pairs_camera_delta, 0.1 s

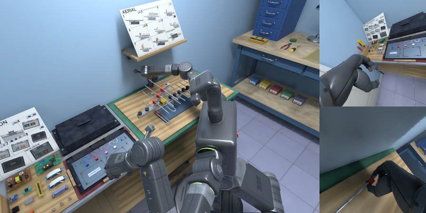R -66 -184 1566, 6 74 66, 39 -63 67, 11, tips 15 29 124, 16 66 125, 6 44 66, -10 40 59, -21 40 53. L -139 240 674, -4 74 67, 98 16 -13, 35, tips 15 -22 124, 23 -72 125, 6 -72 125, -10 -40 66, -21 -39 60. Base. Camera 1739, -6 -75 -66

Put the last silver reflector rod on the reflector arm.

R: position x=+18 y=-9 z=-23 rotation rx=-0.2 ry=-2.6 rz=-2.0 grip=-11 thumb thumb_x=+1 thumb_y=+12 thumb_z=-4 index index_x=+2 index_y=-12 index_z=-3 middle middle_x=+0 middle_y=+0 middle_z=-3 ring ring_x=+0 ring_y=+1 ring_z=-2 little little_x=+0 little_y=+0 little_z=-1 | L: rotation rx=+0.1 ry=+0.0 rz=+0.0 grip=+1 thumb thumb_x=+0 thumb_y=+0 thumb_z=+0 middle middle_x=+0 middle_y=+1 middle_z=+0 ring ring_x=-1 ring_y=+0 ring_z=+0 little little_x=+0 little_y=+0 little_z=+0 | base forward=+0 left=+0 turn_left=+0.0
